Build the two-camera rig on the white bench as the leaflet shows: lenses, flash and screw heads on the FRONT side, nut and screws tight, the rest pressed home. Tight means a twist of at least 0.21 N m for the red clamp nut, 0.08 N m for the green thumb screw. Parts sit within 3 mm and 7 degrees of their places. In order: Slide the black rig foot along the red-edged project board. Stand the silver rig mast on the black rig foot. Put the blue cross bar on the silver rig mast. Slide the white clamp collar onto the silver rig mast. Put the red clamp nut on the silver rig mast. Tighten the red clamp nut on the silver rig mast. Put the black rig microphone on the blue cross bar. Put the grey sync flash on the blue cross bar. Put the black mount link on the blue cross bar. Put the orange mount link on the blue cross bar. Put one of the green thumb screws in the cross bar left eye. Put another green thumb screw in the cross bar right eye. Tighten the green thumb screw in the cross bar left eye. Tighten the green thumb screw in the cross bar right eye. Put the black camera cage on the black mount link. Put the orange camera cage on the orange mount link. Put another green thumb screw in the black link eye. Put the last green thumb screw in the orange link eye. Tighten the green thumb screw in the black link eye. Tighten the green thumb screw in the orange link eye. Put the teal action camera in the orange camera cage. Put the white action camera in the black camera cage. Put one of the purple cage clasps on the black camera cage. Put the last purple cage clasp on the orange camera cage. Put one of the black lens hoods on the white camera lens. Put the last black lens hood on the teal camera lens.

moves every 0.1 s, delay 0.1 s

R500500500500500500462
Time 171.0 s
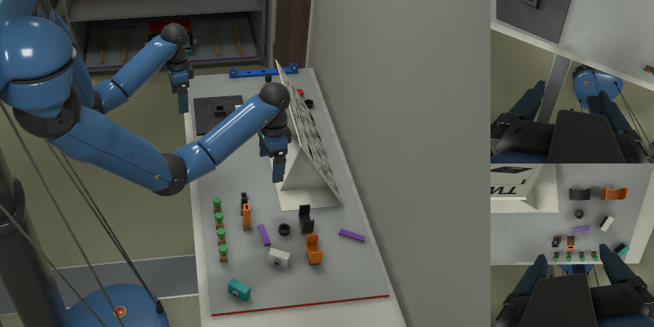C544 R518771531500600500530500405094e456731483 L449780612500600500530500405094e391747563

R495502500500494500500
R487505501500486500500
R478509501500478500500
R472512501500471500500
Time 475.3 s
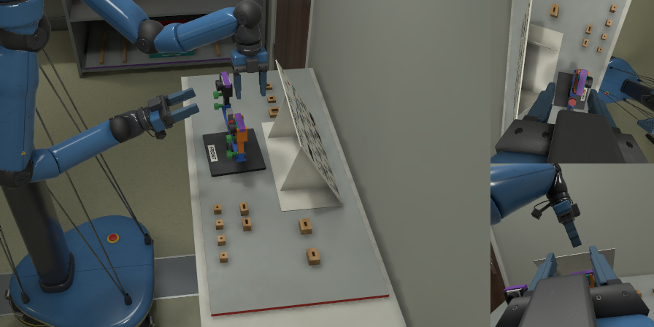C544 R466749576593469519521501402060e355752510 L504750581504598481402500479060e431724617

done
